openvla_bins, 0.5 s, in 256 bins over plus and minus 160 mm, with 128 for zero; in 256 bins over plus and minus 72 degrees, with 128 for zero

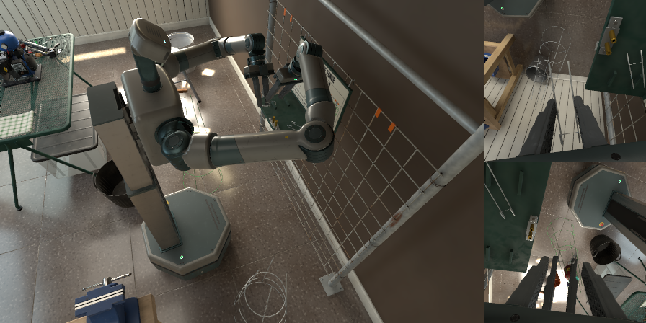R 136 -270 1164, -36 37 86, -85 25 -46, 55. L 96 -259 1240, 16 96 24, 85 -25 46, 31. Base. Camera 1959, 1 -61 -80

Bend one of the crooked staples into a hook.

119 133 149 125 128 125 110 128 128 128 128 128 128 43 128 128 128
